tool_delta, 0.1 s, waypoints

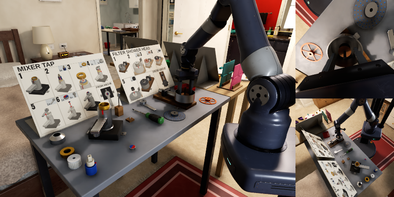R 204 394 1000, -1 100 0, -92 -1 -39, 57. Base. Camera 1271, 0 40 92, 100 -1 0

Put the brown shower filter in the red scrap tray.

R500499520500500500500 B500500500
